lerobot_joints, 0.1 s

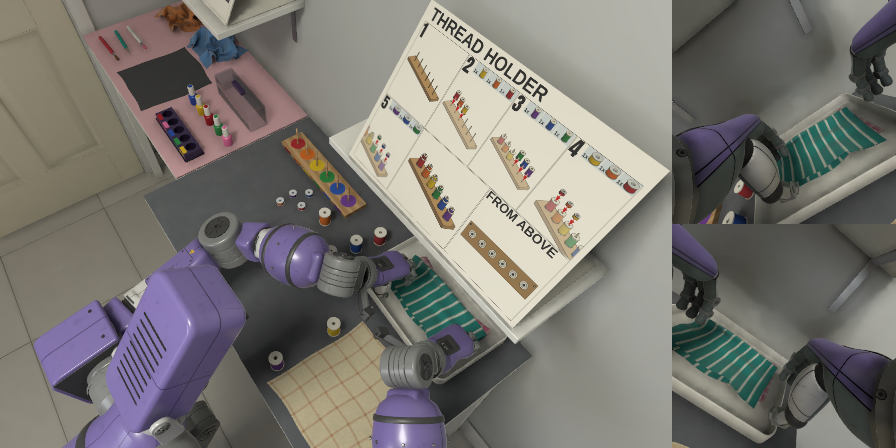R joints 145 52 -78 102 -117 80 -127, 667 -220 100, 18 -1 -98, 98 -8 18, 42, tips 15 18 124, 21 75 126, 4 76 125, -13 76 122. L joints 141 12 -73 83 52 -88 62, 681 -49 101, 18 -1 -98, -98 8 -18, 40, tips 15 -21 124, 21 -75 125, 4 -75 125, -13 -76 122. Torso joints 132. Base. Camera 274 -368 1081, 34 45 -83, 79 -61 0
{"right_j1.pos": 144.6, "right_j2.pos": 52.3, "right_j3.pos": -78.2, "right_j4.pos": 101.8, "right_j5.pos": -117.0, "right_j6.pos": 80.0, "right_j7.pos": -126.5, "right_grip.pos": 44, "right_thumb_x.pos": 15.2, "right_thumb_y.pos": 18.3, "right_thumb_z.pos": 124.3, "right_index_x.pos": 20.9, "right_index_y.pos": 74.6, "right_index_z.pos": 125.8, "right_middle_x.pos": 3.9, "right_middle_y.pos": 75.6, "right_middle_z.pos": 125.3, "right_ring_x.pos": -13.0, "right_ring_y.pos": 76.0, "right_ring_z.pos": 121.6, "left_j1.pos": 140.6, "left_j2.pos": 11.5, "left_j3.pos": -72.7, "left_j4.pos": 82.9, "left_j5.pos": 51.5, "left_j6.pos": -88.5, "left_j7.pos": 61.7, "left_grip.pos": 41, "left_thumb_x.pos": 15.0, "left_thumb_y.pos": -20.5, "left_thumb_z.pos": 124.1, "left_index_x.pos": 21.2, "left_index_y.pos": -74.8, "left_index_z.pos": 125.2, "left_middle_x.pos": 4.1, "left_middle_y.pos": -75.5, "left_middle_z.pos": 125.1, "left_ring_x.pos": -12.8, "left_ring_y.pos": -75.7, "left_ring_z.pos": 121.8, "t1.pos": 131.8, "forward.pos": 0.0, "left.pos": 0.0, "turn_left.pos": 0.0}

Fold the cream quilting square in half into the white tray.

{"right_j1.pos": 145.3, "right_j2.pos": 57.3, "right_j3.pos": -76.6, "right_j4.pos": 109.8, "right_j5.pos": -113.4, "right_j6.pos": 84.0, "right_j7.pos": -125.0, "right_grip.pos": 43, "right_thumb_x.pos": 15.2, "right_thumb_y.pos": 19.1, "right_thumb_z.pos": 124.3, "right_index_x.pos": 20.9, "right_index_y.pos": 75.1, "right_index_z.pos": 125.8, "right_middle_x.pos": 3.9, "right_middle_y.pos": 74.7, "right_middle_z.pos": 125.3, "right_ring_x.pos": -13.0, "right_ring_y.pos": 75.0, "right_ring_z.pos": 121.6, "left_j1.pos": 140.5, "left_j2.pos": 12.5, "left_j3.pos": -71.1, "left_j4.pos": 91.4, "left_j5.pos": 53.5, "left_j6.pos": -95.6, "left_j7.pos": 67.0, "left_grip.pos": 42, "left_thumb_x.pos": 15.0, "left_thumb_y.pos": -19.6, "left_thumb_z.pos": 124.1, "left_index_x.pos": 21.3, "left_index_y.pos": -74.4, "left_index_z.pos": 125.2, "left_middle_x.pos": 4.0, "left_middle_y.pos": -75.3, "left_middle_z.pos": 125.1, "left_ring_x.pos": -12.8, "left_ring_y.pos": -76.0, "left_ring_z.pos": 121.8, "t1.pos": 131.5, "forward.pos": 0.0, "left.pos": 0.0, "turn_left.pos": 0.0}
